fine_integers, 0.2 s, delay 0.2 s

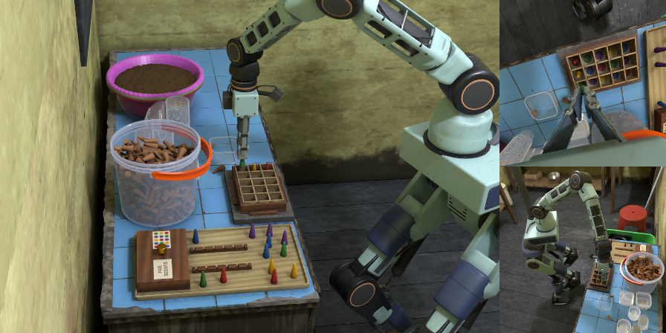R 363 -394 107, 0 1 -100, 37 93 1, 6. Base. Camera 1174 1014 1109, -43 -72 -54, -87 49 3
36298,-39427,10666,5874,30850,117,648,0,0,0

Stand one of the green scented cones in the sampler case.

36176,-39565,10344,5846,30844,48,414,-13,4,0
